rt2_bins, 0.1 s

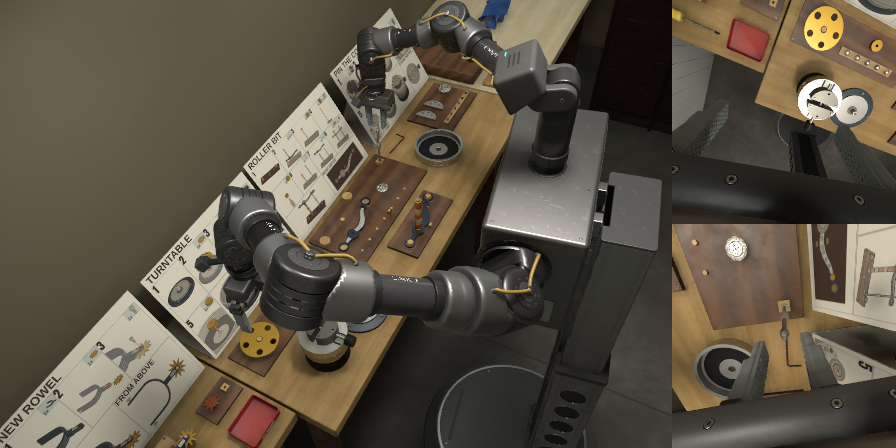R 579 -510 1033, 0 0 -100, 100 -9 0, 34. L 548 315 1230, 0 0 -100, 0 -100 0, 110. Base. Camera 34 868 2261, 32 -58 -75, -93 -36 -12

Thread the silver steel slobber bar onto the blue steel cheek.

0 128 129 122 128 128 128 175 128 128 128 128 128 128 0 128 128 128
